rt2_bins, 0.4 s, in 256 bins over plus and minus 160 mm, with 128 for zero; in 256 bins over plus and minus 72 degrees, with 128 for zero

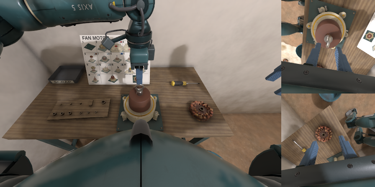R 310 -389 293, 1 3 -100, -94 35 0, 52. L 392 6 247, 0 0 -100, 100 2 0, 36. Base. Head 0 50. Camera 106 0 491, 64 0 -77, 0 -100 0

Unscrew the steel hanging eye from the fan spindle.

0 128 128 128 128 128 128 135 128 127 94 128 128 136 172 128 128 128 128 128
